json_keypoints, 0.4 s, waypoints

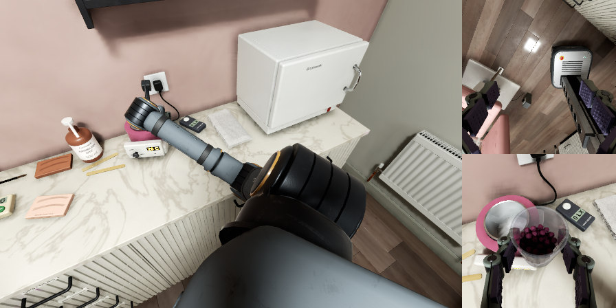R 592 -477 1026, 51 -59 -63, -79 -61 -6, 55. L 403 337 1171, 0 0 -100, 0 -100 0, 106. Camera 90 -70 1490, 31 -59 -75, -89 -46 0
{"right": {"points": [531.3, -406.6, 1101.3, 621.6, -454.7, 1028.2, 562.5, -500.2, 1023.4]}, "left": {"points": [402.7, 336.8, 1291.1, 402.5, 274.1, 1171.0, 402.6, 400.1, 1171.3]}}

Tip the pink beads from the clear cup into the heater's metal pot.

{"right": {"points": [626.2, -383.1, 1126.4, 715.6, -418.7, 1046.4, 657.0, -454.5, 1028.3]}, "left": {"points": [402.5, 337.2, 1291.1, 402.4, 274.2, 1171.1, 402.4, 400.2, 1171.2]}}
